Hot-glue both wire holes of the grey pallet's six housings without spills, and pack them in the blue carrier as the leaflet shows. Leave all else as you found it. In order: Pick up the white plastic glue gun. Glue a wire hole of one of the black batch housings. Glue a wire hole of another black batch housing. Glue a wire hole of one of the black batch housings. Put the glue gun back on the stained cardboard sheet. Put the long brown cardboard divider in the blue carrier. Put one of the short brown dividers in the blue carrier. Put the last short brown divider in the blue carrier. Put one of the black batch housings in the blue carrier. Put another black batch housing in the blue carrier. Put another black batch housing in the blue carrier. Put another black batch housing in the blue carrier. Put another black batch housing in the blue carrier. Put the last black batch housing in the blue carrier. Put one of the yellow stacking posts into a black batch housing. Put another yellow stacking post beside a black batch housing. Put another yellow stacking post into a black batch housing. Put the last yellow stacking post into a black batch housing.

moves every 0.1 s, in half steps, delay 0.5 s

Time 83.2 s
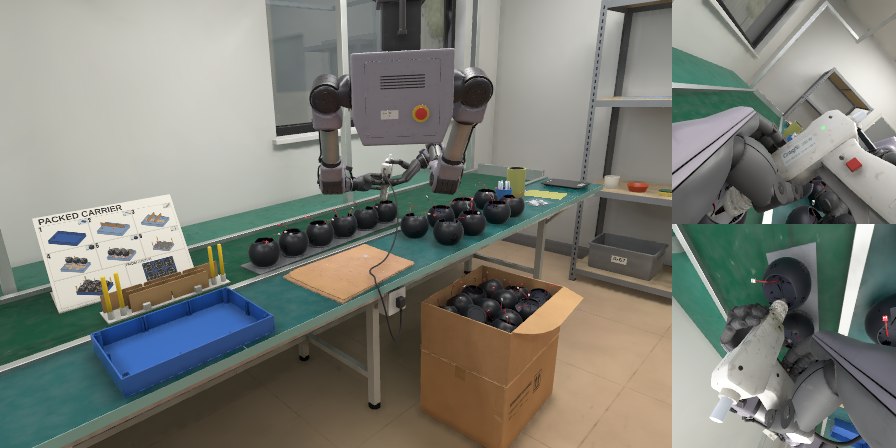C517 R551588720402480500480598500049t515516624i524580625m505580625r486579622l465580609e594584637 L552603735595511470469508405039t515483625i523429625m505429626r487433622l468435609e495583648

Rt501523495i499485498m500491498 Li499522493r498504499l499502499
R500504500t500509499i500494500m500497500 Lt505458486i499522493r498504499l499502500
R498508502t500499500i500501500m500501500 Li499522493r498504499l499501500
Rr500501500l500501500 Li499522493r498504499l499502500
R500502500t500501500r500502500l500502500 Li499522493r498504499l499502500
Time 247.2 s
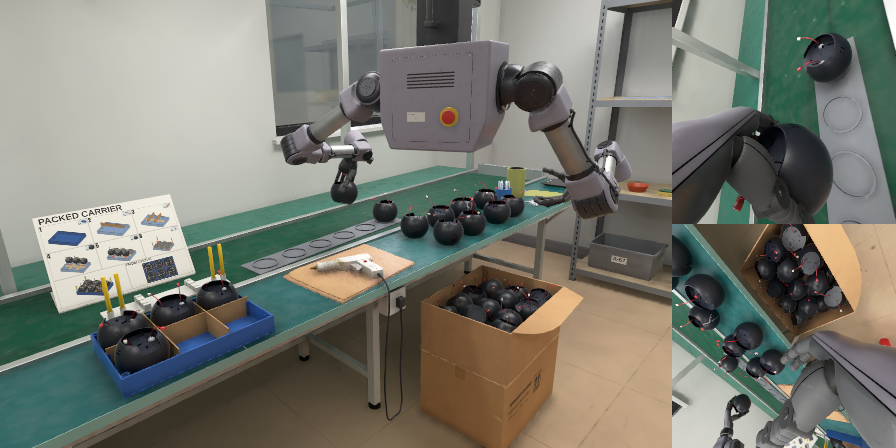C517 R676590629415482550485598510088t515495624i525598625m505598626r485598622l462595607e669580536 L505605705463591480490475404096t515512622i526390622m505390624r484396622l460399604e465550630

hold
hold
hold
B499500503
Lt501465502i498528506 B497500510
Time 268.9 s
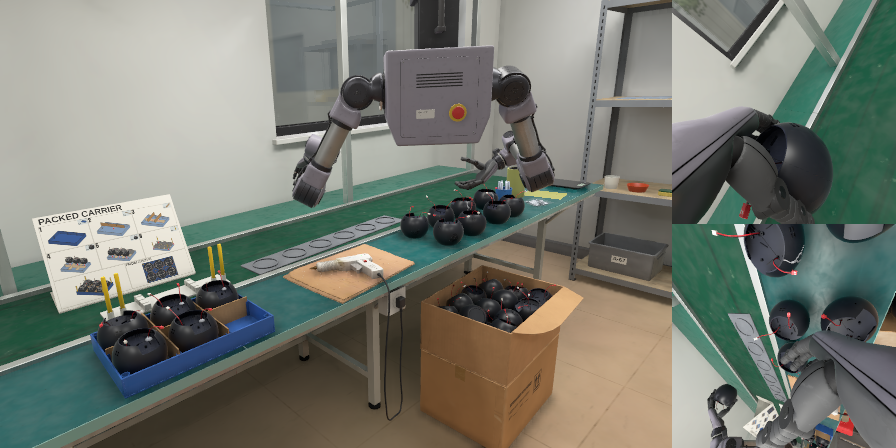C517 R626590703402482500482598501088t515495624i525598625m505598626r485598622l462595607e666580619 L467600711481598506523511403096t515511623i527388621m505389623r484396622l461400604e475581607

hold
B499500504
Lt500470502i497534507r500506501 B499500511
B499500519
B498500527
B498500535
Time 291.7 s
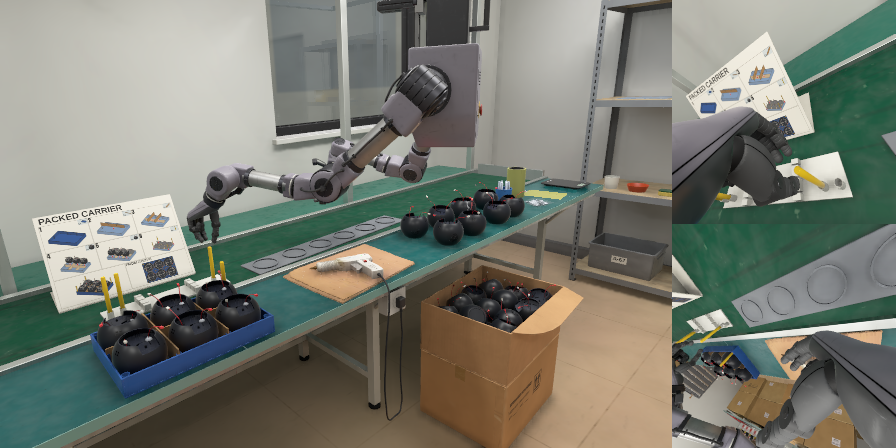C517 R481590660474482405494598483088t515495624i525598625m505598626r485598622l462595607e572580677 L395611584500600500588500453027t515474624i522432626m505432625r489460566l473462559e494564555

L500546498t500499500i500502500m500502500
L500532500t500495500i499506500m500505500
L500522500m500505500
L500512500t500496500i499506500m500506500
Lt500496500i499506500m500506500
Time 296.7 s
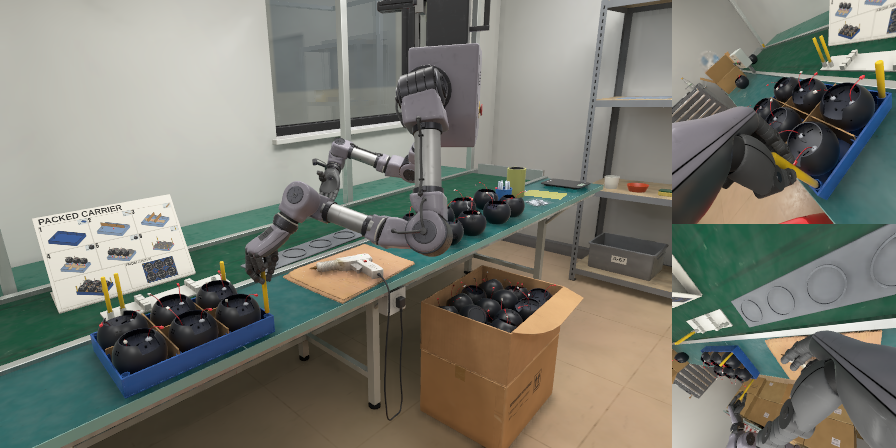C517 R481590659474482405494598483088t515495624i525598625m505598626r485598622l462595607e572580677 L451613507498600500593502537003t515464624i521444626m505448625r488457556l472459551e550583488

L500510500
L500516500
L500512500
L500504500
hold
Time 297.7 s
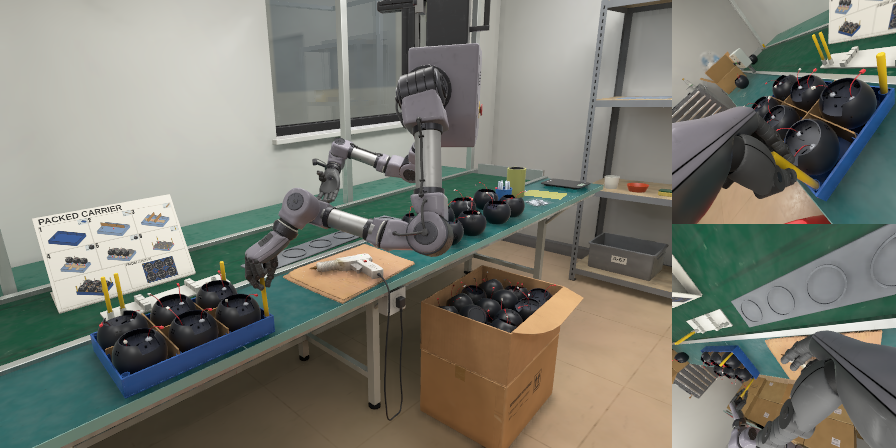C517 R481590659474482405494598483088t515495624i525598625m505598626r485598622l462595607e572580677 L450617506497600499593503537004t515465624i521444626m505447625r488457556l472459551e551584490

L500514498
Li499507498
L500504500t501491498
Lt501489497i499507497r500500499
Lt502488496i499508496m500501499
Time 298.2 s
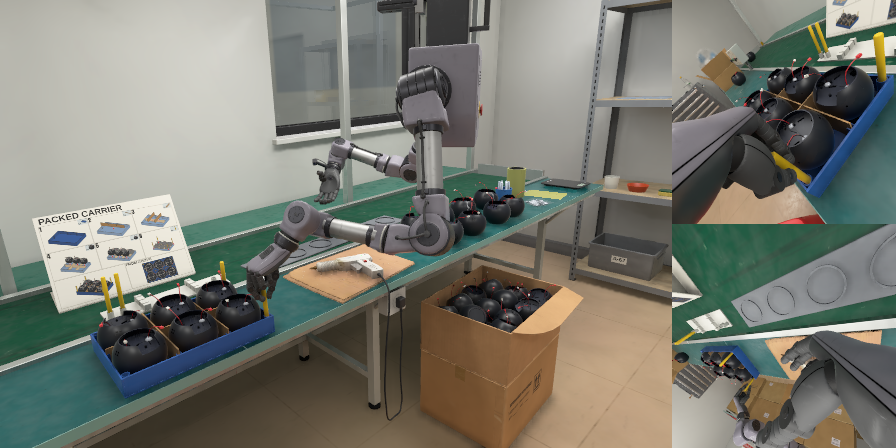C517 R481590659474482405494598483088t515495624i525598625m505598626r485598622l462595607e572580677 L450626506497600499593503537004t515465624i521445626m505447625r488457556l472459551e553585494

Lt502491497i500506497
Lt501497499i500503500m500501500
Lt500501500i500500501m500500501r500500501
Lt500501500m500499500
Lt500501500i500499499m500498500
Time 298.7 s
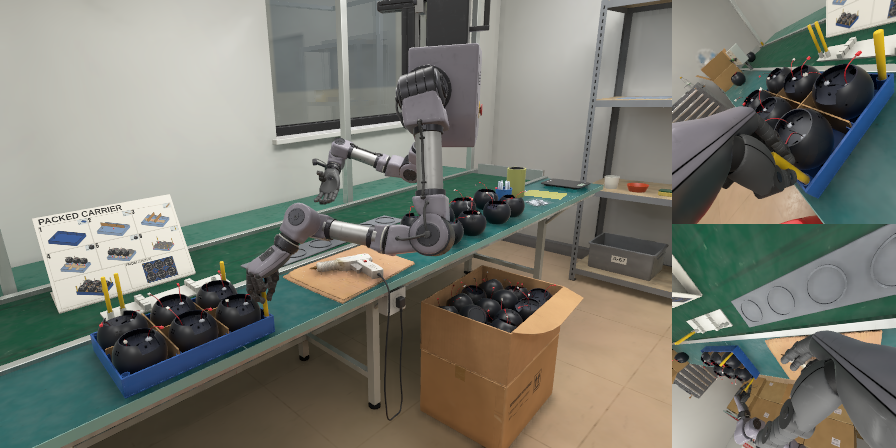C517 R481590659474482405494598483088t515495624i525598625m505598626r485598622l462595607e572580677 L450626506497600499593503537004t515465624i521445626m505448624r488457556l472459551e553586494

Lt500501500m500498500
Lt500502500i500497499m500497500
Lt500506500i501492500m500492500r500501502l500501502
Lt500508500i501489500m500488501r500501505l500501504
Li501491500m500489501r500501505l500501504
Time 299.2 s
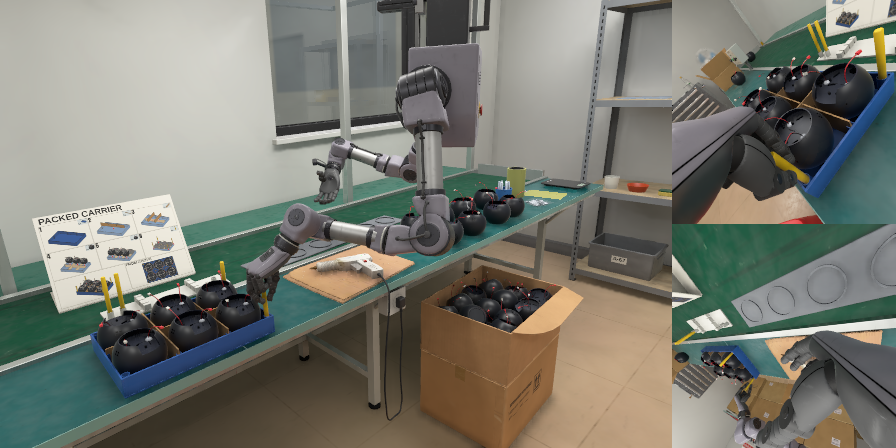C517 R481590659474482405494598483088t515495624i525598625m505598626r485598622l462595607e572580677 L450627506497600499593503537006t515467624i521444627m505447624r488457556l472459551e553586494

Lr500501505l500501505
Lt501500500r500501504
Lt501499500r500501503l500501503
Lr500501502l500501502
Lt500499500
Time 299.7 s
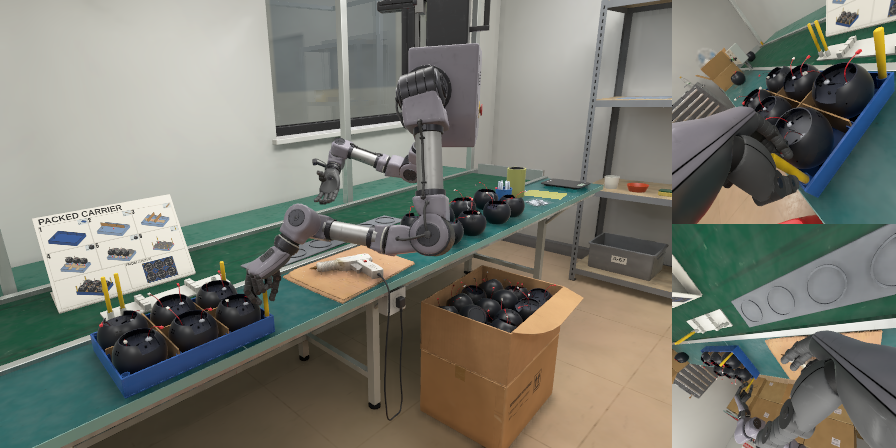C517 R481590659474482405494598483088t515495624i525598625m505598626r485598622l462595607e572580677 L450627506497600499593503537020t515473624i522436626m505439625r488458559l472460553e554586494

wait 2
L500456500
L498414502
L488410507500508500500
L477428523500516498500
L455460545500530498500
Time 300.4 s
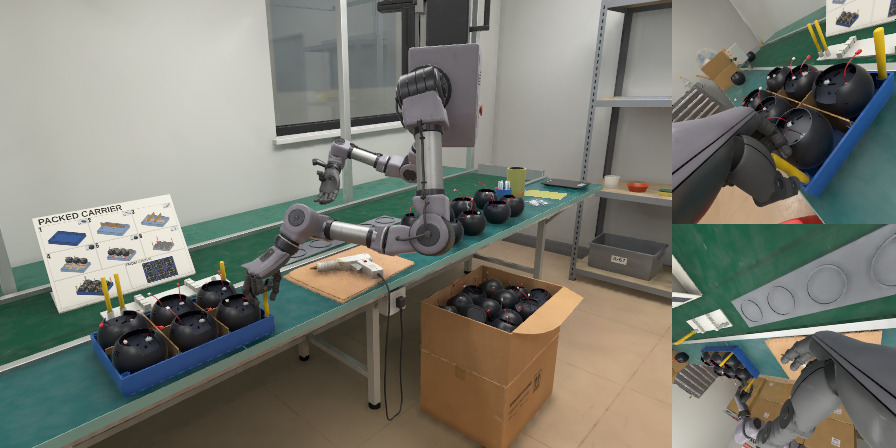C517 R481590659474482405494598483088t515495624i525598625m505598626r485598622l462595607e572580677 L450627506497600499593503537027t515474624i522432625m505433625r489460566l473462559e554586494

L436490564500544498500
L427502572500548498500
L425504574500550500500
L427506572500550500500
L427506574500552500500
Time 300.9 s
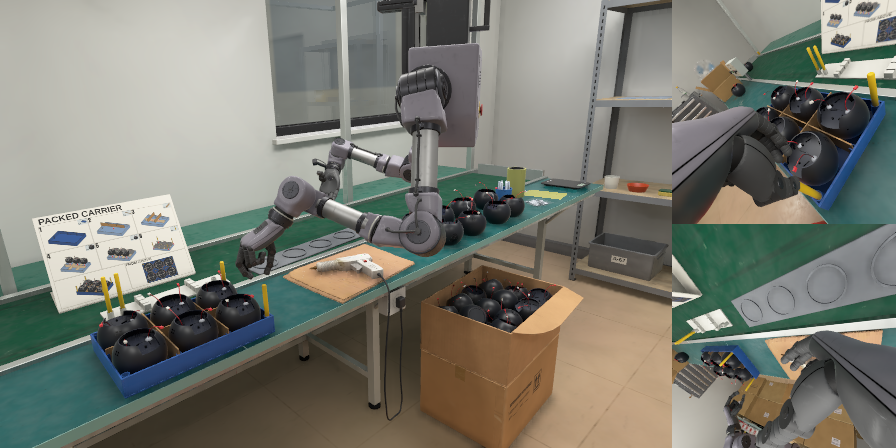C517 R481590659474482405494598483088t515495624i525598625m505598626r485598622l462595607e572580677 L446608510497600499596503529027t515474624i522432625m505432625r489460566l473462559e547583489

L425504574500552500500
L425504574500550500500
L425506574500550500500
L425506574500550500500
L425506574500552500500
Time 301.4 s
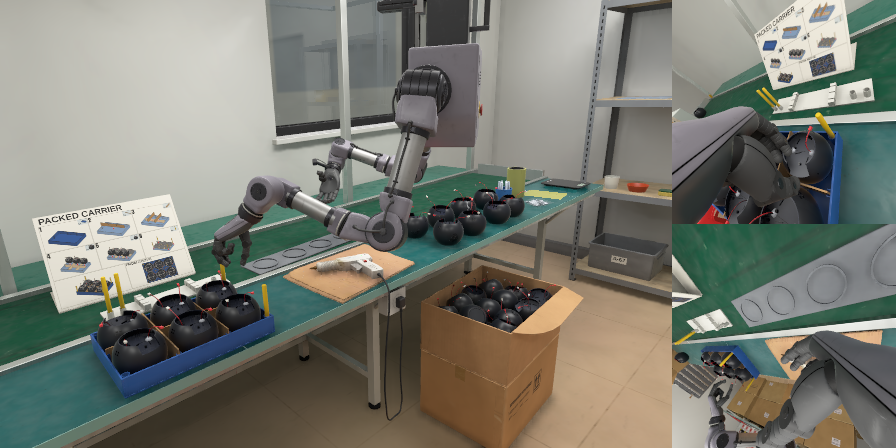C517 R481590659474482405494598483088t515495624i525598625m505598626r485598622l462595607e572580677 L427609529499600500598501482027t515474624i522432625m505432625r489460566l473462559e528586507

L432506568500548500500
L457502543500528500500
L487500513500508500500
hold
L502504498
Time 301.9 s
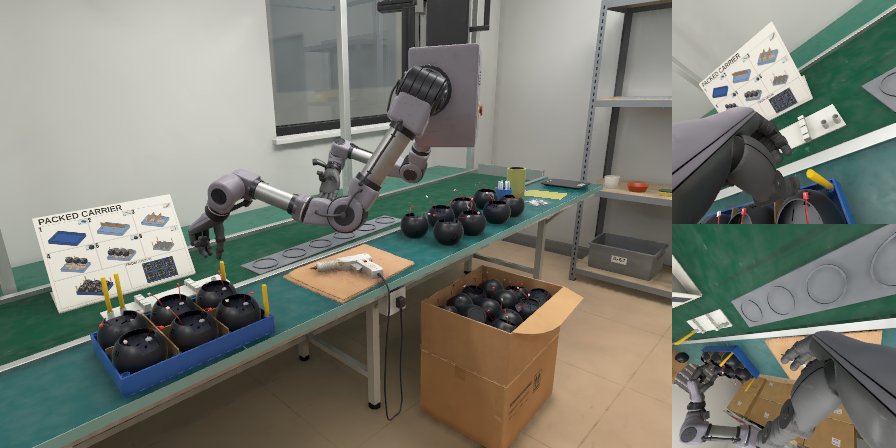C517 R481590659474482405494598483088t515495624i525598625m505598626r485598622l462595607e572580677 L408611548500600500582500443027t515474624i522432625m505432625r489460566l473462559e505579523

hold
hold
B506504500
B515512500
L494496498 B525520500
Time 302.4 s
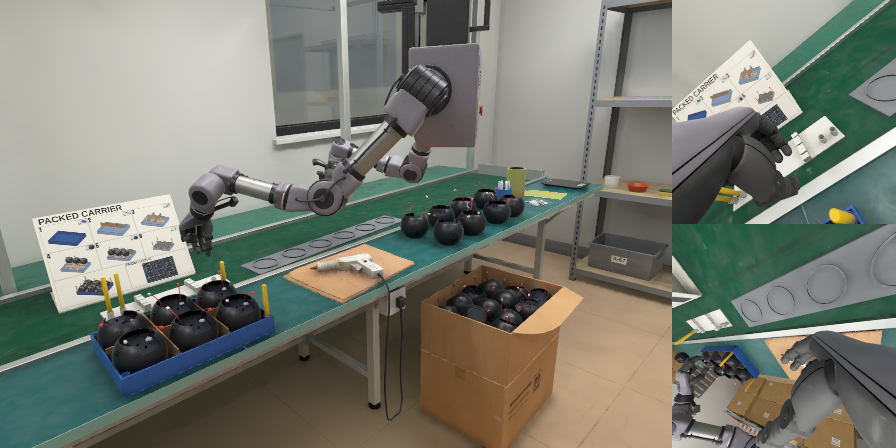C517 R481590659474482405494598483088t515495624i525598625m505598626r485598622l462595607e572580677 L399611557500600500567499425027t515474624i522432625m505432625r489460566l473462559e493569531

B534527500
B542533500
B546536500
B548537500
B549538500
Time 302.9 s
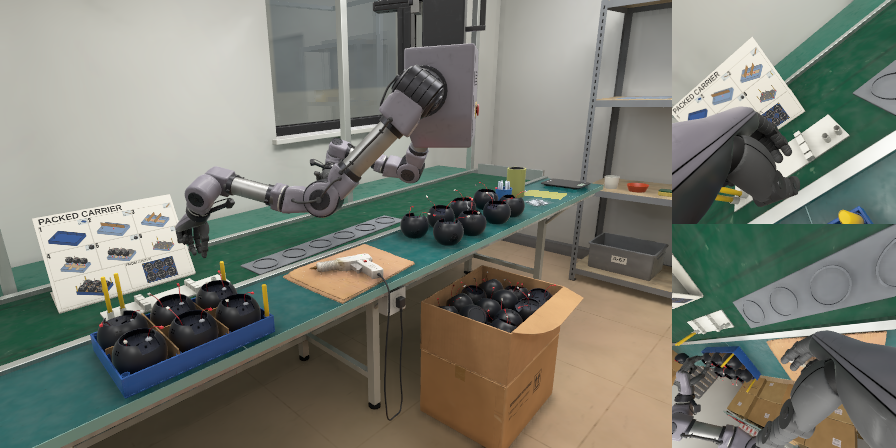C517 R476590658474482405494598483088t515495624i525598625m505598626r485598622l462595607e569580676 L395612556500600500567500426027t515474624i522432625m505432625r489460566l473462559e490569530

B546537500
B541533500
B535527500
B526520500
B515512500
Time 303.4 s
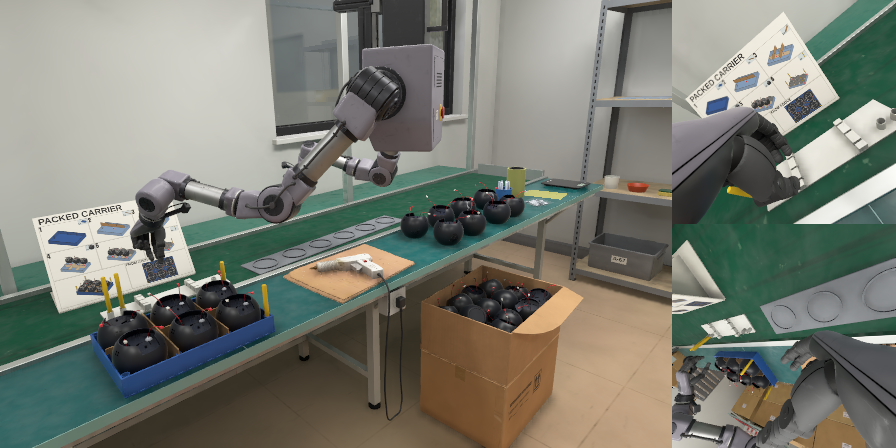C517 R447590647474482405494598483088t515495624i525598625m505598626r485598622l462595607e542580666 L366612545500600500567500426027t515474624i522432625m505432625r489460566l473462559e463569521

hold
hold
hold
hold
hold
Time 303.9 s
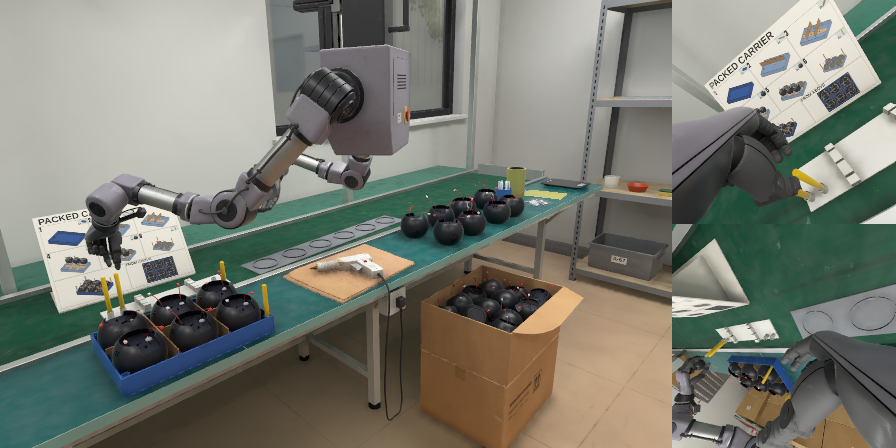C517 R424590639475482405494598483088t515495624i525598625m505598626r485598622l462595607e516580657 L342611537500600500567500426027t515474624i522432625m505432625r489460566l473462559e437569512

hold
hold
hold
L500506500
L500534500
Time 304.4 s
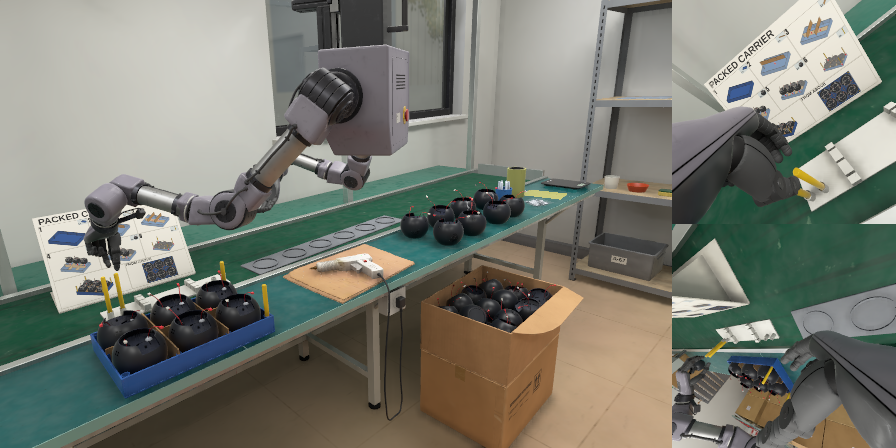C517 R424590639474482405494598483088t515495624i525598625m505598626r485598622l462595607e515580657 L342611537500600500567500426027t515474624i522432625m505432625r489460566l473462559e436569511

L500560500
L500560500
L500546500t500499500i500502500m500502500
L498532500t500496500i500505500m500505500
L500520500t500496500i500505500m500505500
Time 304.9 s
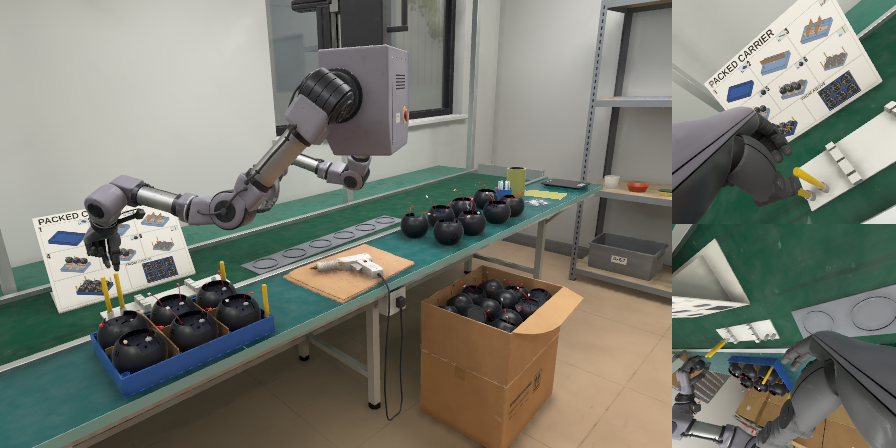C517 R424590639474482405494598483088t515495624i525598625m505598626r485598622l462595607e515580657 L342612537500600500567500426027t515474624i522432625m505432625r489460566l473462559e436569511

L500510500t500496500i499505500m500505500
Lt500496500i499505500m500505500
Lt500496500i499506500m500505500
Lt500496500i499506500m500505500
Lt500496500i499506500m500505500
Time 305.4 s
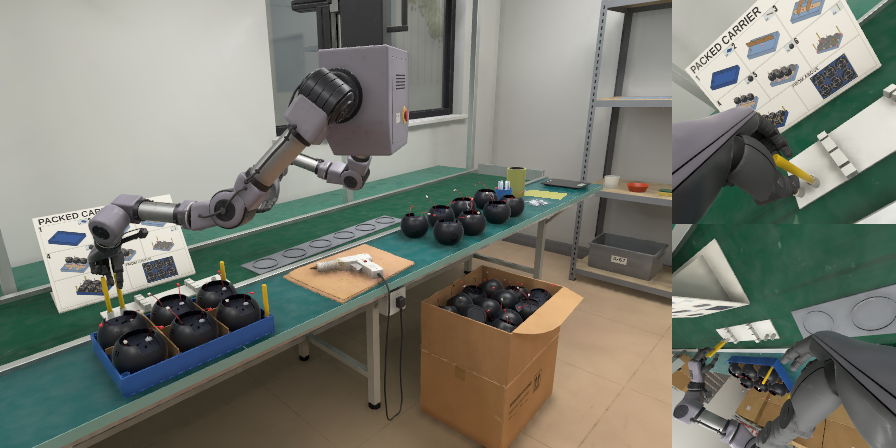C517 R424590639474482405494598483088t515495624i525598625m505598626r485598622l462595607e515580657 L342625537500600500567500426024t515473624i522434625m505435625r489460566l473462559e436569512

Lt500496500i499506500m500505500
Lt500499500i500503499
Lt501495498i500504498m500501499
Lt501490497i500505498m500502498r500500497l500500498
hold
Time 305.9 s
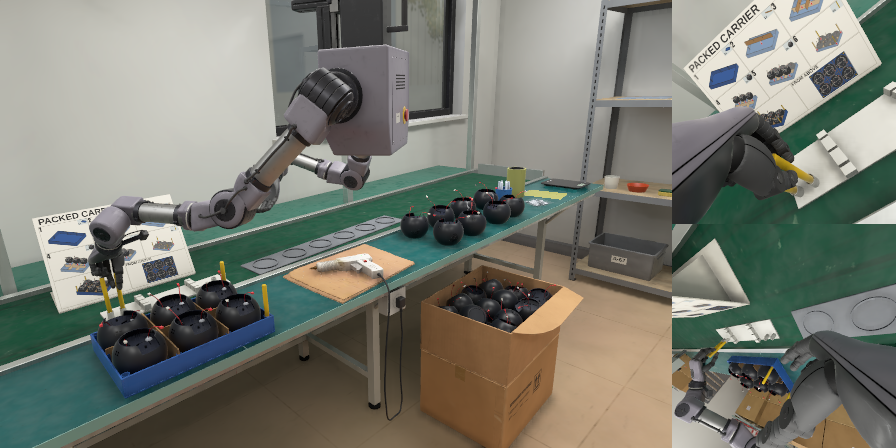C517 R424590639474482405494598483088t515495624i525598625m505598626r485598622l462595607e515580657 L342626537500600500567500426008t515467624i521443626m505443626r489460566l473462559e436569512

L500476500i500506498m500503499r500500497l500500497
L500432500t501492498r500500497
L498402500l500500498
L498394500t501491497i499507498m500503498r500500497l500500498
L505404486500506500500t501489497m500504498r500499497l500500498
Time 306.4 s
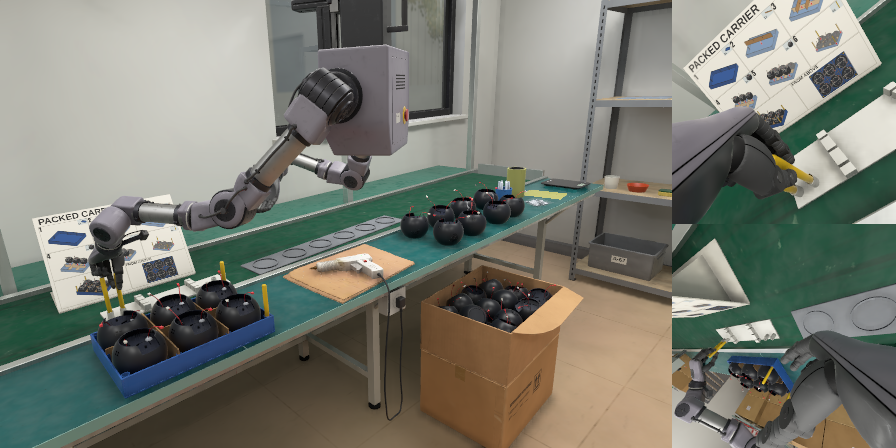C517 R424590639474482405494598483088t515495624i525598625m505598626r485598622l462595607e515580657 L342626537500600500567500426005t515466624i521445626m505446625r489460565l473462559e436569512

L518422461500512500500t502488496i499508497l500499498
L530442436500518498500r500499498l500499498
L539458418500524498500r500499498l500499498
L544466411502526498500
L544468409502526498500
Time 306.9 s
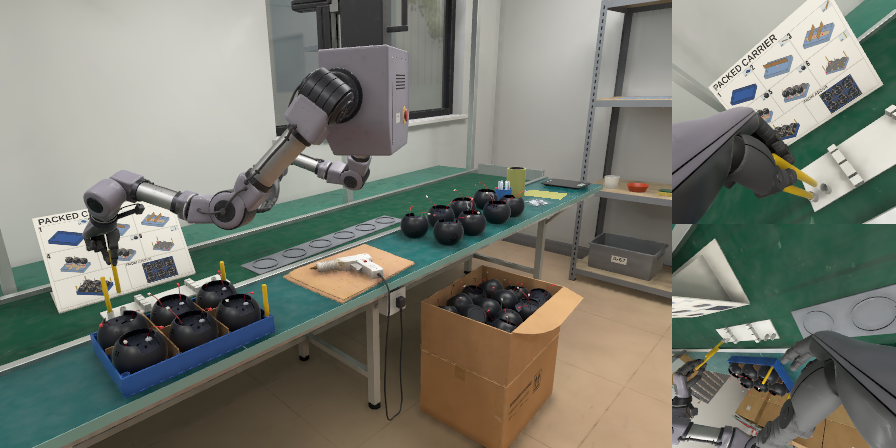C517 R424590639474482405494598483088t515495624i525598625m505598626r485598622l462595607e515580657 L342606537499600500567500425004t515465624i521445626m505447625r489460559l473462555e436569511

L546470405500528498500t501489497r500499499l500499499
L544476407500528498500
L544482409502526498500
L544488407502526498500
L546494405500528498500
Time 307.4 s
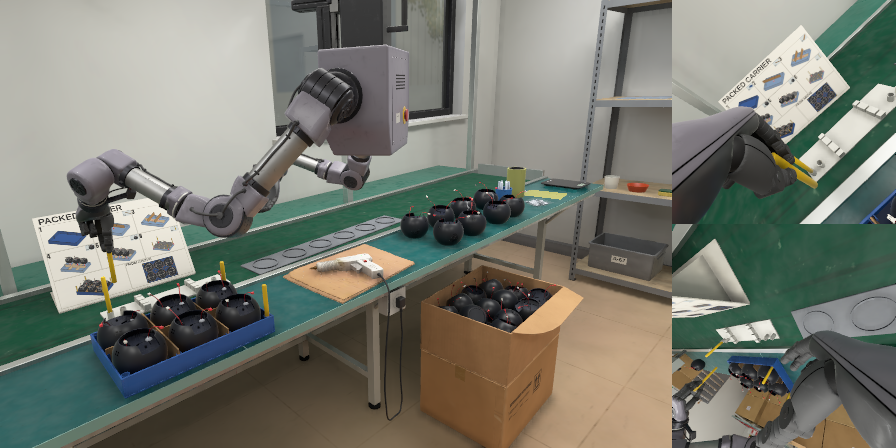C517 R424590639475482405494598483088t515495624i525598625m505598626r485598622l462595607e515580657 L350593520499600500553500415004t515464624i521445626m505446625r488458556l473461552e437569492

L546500407500528498500
L546506405502526498500
L544512405502526500500
L544518405500528500500
L546520407500528498500
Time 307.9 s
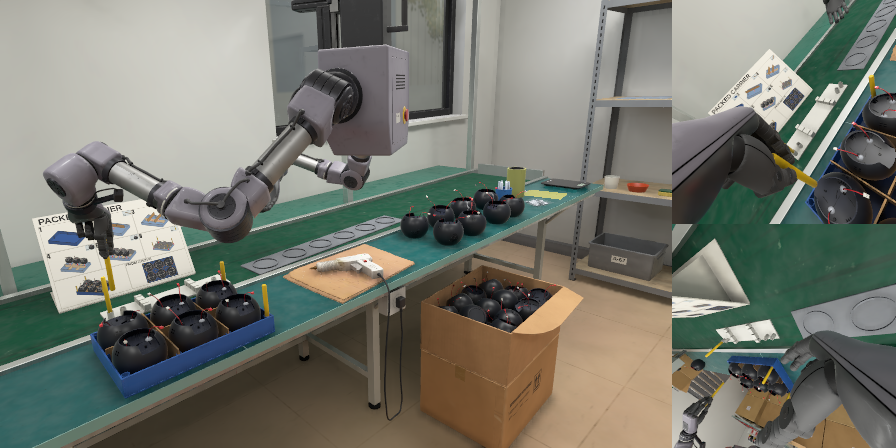C517 R424590639474482405494598483088t515495624i525598625m505598626r485598622l462595607e515580657 L364587492500600499528500404004t515464624i521445626m505446625r488457555l472460551e444560463

L546520407500526498500t502490497
L546522409500526500500t502489496
L537518426500520500500t502491497i499507497m500503498
L516508465498510498500t501492498m500503499
Lt501490497
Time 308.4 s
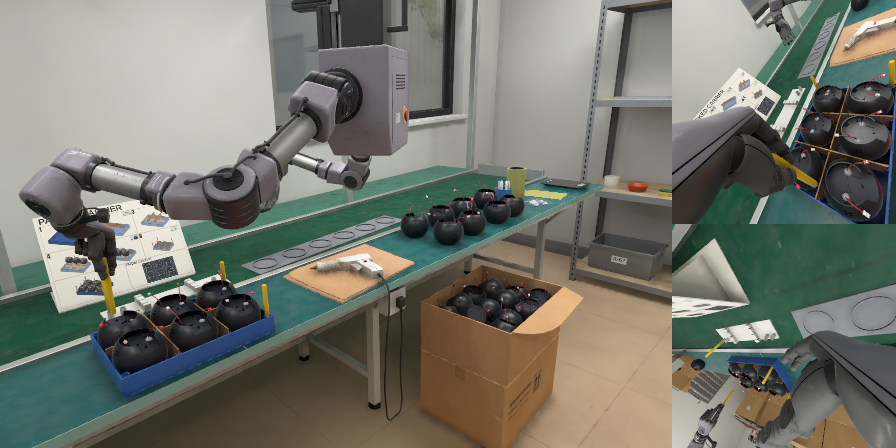C517 R424590639474482405494598483088t515495624i525598625m505598626r485598622l462595607e515580657 L376590466499600500501500400004t515464624i521445626m505446625r488457555l472460551e453546444

Lt501491497i499506498m500502499
L502500500500500500500t502492498
Lr500500501
L500500500t501492498
L498520502
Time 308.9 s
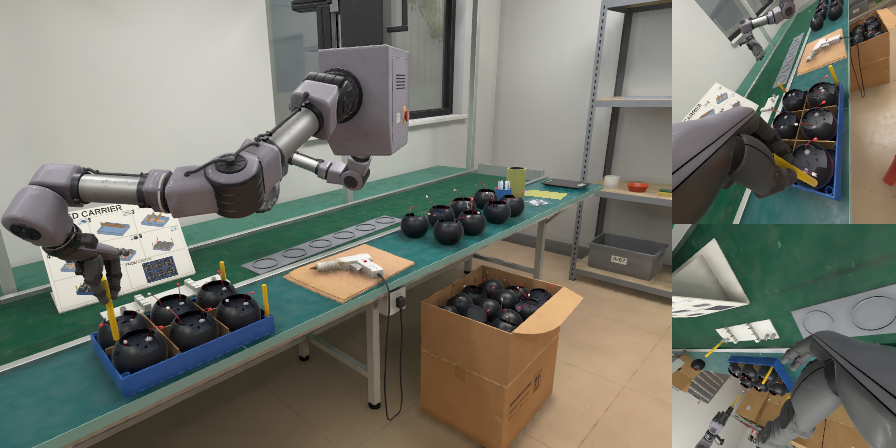C517 R424590639474482405494598483088t515495624i525598625m505598626r485598622l462595607e515580657 L385594449500600500485500401004t515465624i521445626m505447625r488457555l472460551e456540438

L500554502
L504580504500500502500
L504588502
L502566500t501490497i499507498m500503499
L500532502500500502500t502489496i499508497m500504498
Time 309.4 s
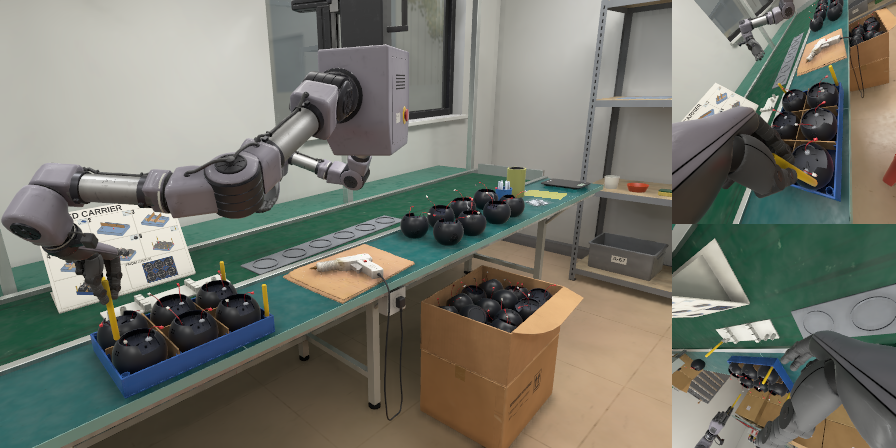C517 R424590639474482405494598483088t515495624i525598625m505598626r485598622l462595607e515580657 L385594449500600500485500401004t515465624i521445626m505446625r488457556l472460551e456540438

hold
Lt501493498i499507498m500502499
hold
hold
L494502504494500494500
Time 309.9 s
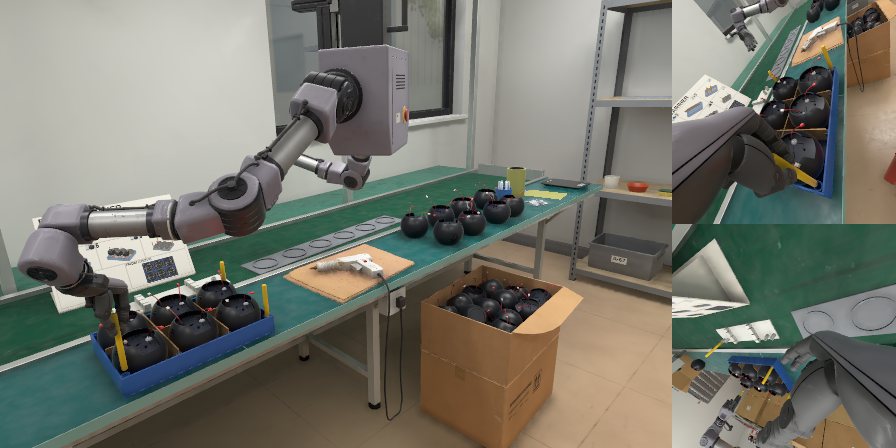C517 R424590639474482405494598483088t515495624i525598625m505598626r485598622l462595607e515580657 L385613450499600501485500401004t515464624i521445626m505446625r488457556l472460551e454550445

L492506507491500487500
L493508510t501491497
L498508504i500506497
L502512498
L500514500
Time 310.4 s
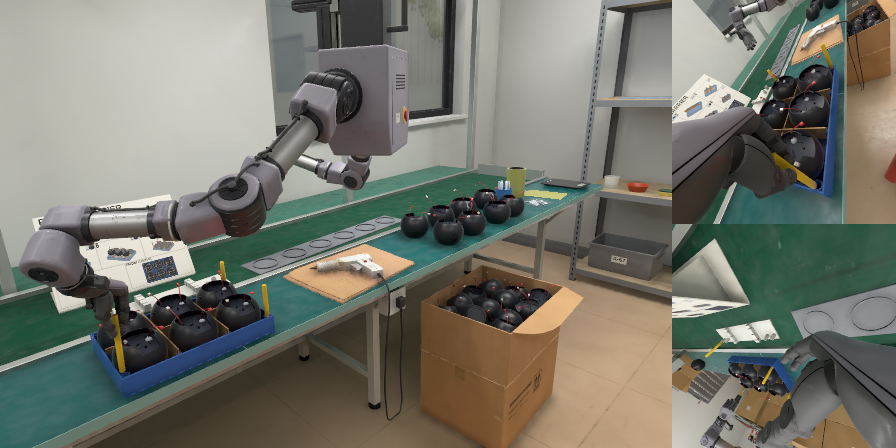C517 R424590639474482405494598483088t515495624i525598625m505598626r485598622l462595607e515580657 L385613449499600500485499401004t515465624i521445626m505446625r488457556l472460551e455550445

L498510502t501492498
hold
hold
hold
L500528500
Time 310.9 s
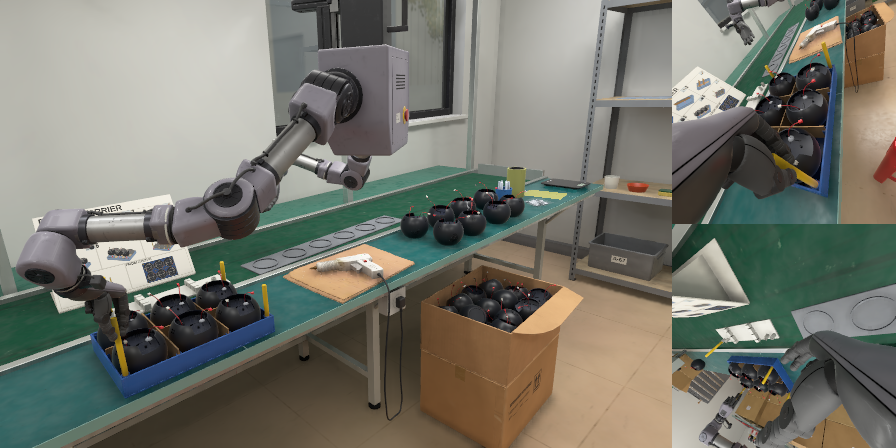C517 R424590639474482405494598483088t515495624i525598625m505598626r485598622l462595607e515580657 L384616450504600496485497401004t515465624i521445626m505446625r488457556l472460551e451553451

L500554500
L500550502
L500530502t502490497i499507498m500503499
L500518504t501488496
hold
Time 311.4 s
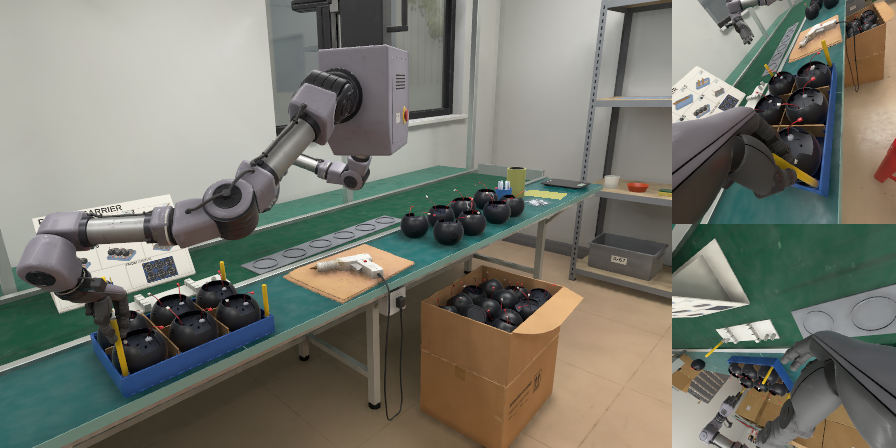C517 R424590639474482405494598483088t515495624i525598625m505598626r485598622l462595607e515580657 L384617450504600496485497401004t515465624i521445626m505446625r488457556l472460551e450554452

Lr500500499
L498506506
hold
hold
Lt500491497i500505498
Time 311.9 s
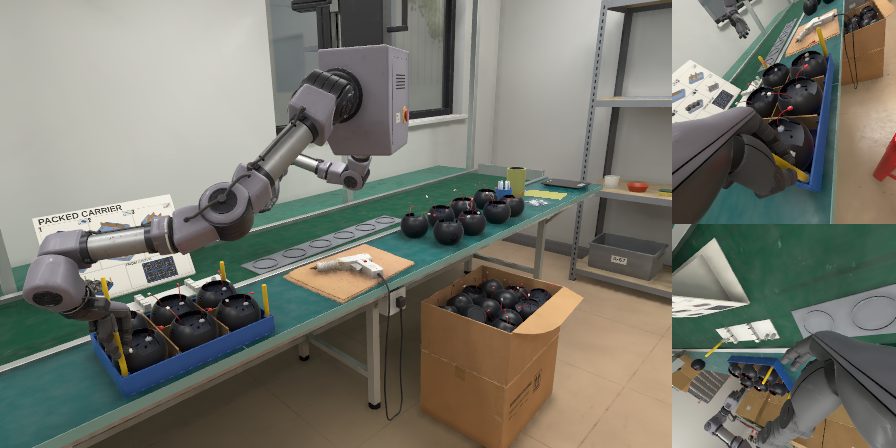C517 R424590639474482405494598483088t515495624i525598625m505598626r485598622l462595607e515580657 L384626450504600496485497401003t516465624i521446625m505447625r488457556l472460551e446556457

Lt500497499i500502499m500501500
Lt500501500i500499500m500499500
hold
Li500499500m500498500
Lt500499500i500499500m500498500
Lt500501499i500497500m500496500
Lt500505499i501492500m500491500r500501503l500501502
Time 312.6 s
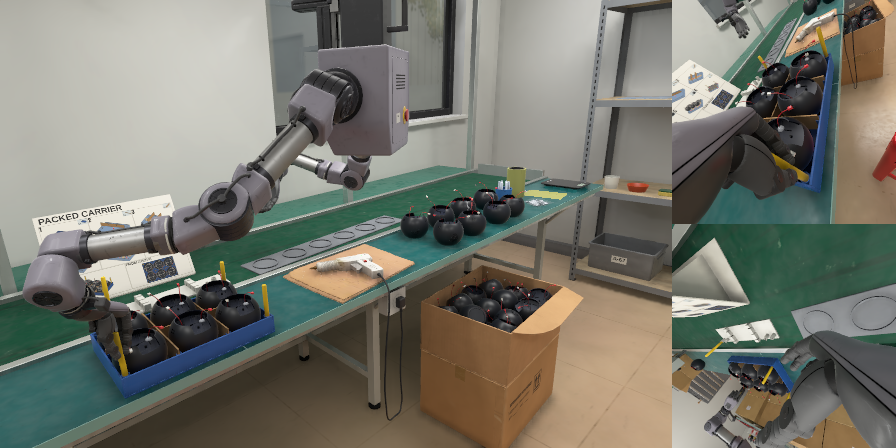C517 R424590639474482405494598483088t515495624i525598625m505598626r485598622l462595607e515580657 L384626450504600496485497401004t516466624i521446625m505448625r488457555l472460551e446556457

Lt499509500i501488500m500488501r500501505l501502505
Lt499507500r500501505l501502505
Lt500503500r500501506l500501505
Lt500499500i500499500m500496500r500501505l500500504
Lt500498500r500501504
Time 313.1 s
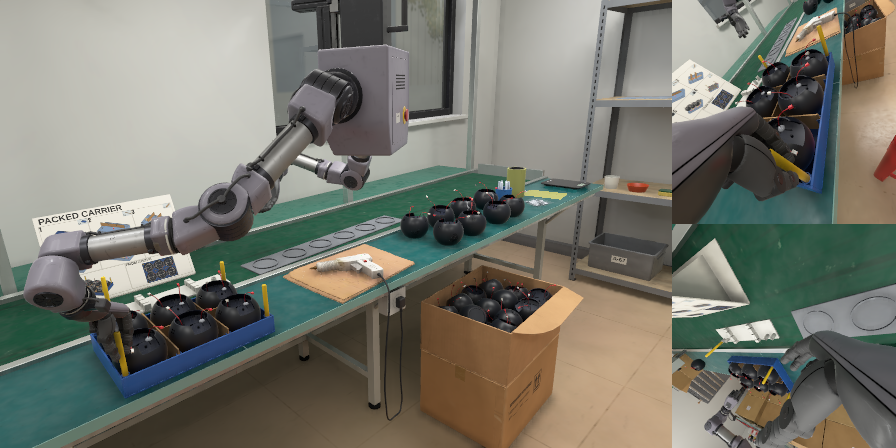C517 R424590639474482405494598483088t515495624i525598625m505598626r485598622l462595607e515580657 L384626450504600496485497401010t516469625i521444626m505445625r488457555l472460551e446557458

hold
Lm500497501
Lm500497501
Lm500496501
L500494500
